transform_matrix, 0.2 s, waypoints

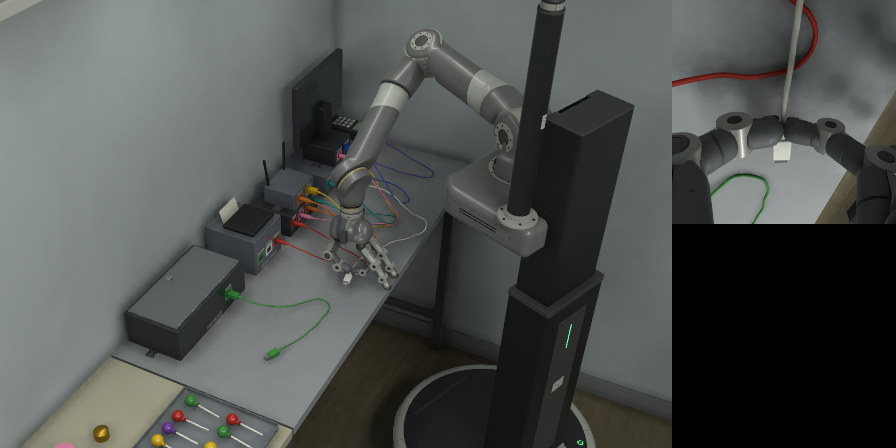R 339 282 25, -13 9 -99, -88 -48 7, 0, tips 0 -13 157, 30 109 169, 0 9 160, -30 108 170. Base. Camera -971 1521 1523, 60 -54 -60, -66 -75 1
matrix: 0.465 -0.876 -0.125 0.339 -0.875 -0.477 0.086 0.282 -0.135 0.070 -0.988 0.025; gripper: 0.000; thumb: 0.000 -0.013 0.157; index: 0.030 0.109 0.169; middle: 0.000 0.009 0.160; ring: -0.030 0.108 0.170
base: 0.000 0.000 0.000

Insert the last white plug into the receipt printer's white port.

matrix: 0.424 -0.895 -0.135 0.343 -0.890 -0.440 0.121 0.284 -0.168 0.068 -0.983 0.034; thumb: 0.000 -0.010 0.156; middle: 0.000 0.005 0.158; ring: -0.030 0.108 0.169
